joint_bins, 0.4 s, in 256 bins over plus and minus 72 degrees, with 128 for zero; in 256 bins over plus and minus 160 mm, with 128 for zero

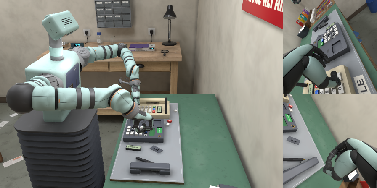R joints 105 99 -102 108 118 -49 15, 496 -359 215, 0 0 -100, 91 42 0, 0, tips 14 33 90, 16 43 91, 6 37 57. L joints 71 66 -73 124 90 -51 19, 404 96 84, 0 0 -100, -34 94 0, 16, tips 14 -20 90, 14 -59 91, 5 -37 62. Torso joints 259. Base. Camera 577 -1141 756, -10 90 -43, 99 10 -3

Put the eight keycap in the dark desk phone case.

128 128 128 128 128 128 128 0 128 128 128 128 128 128 128 128 128 118 140 134 118 184 113 43 50 128 128 128 128 128 128 128 128 128 128 128 128 128
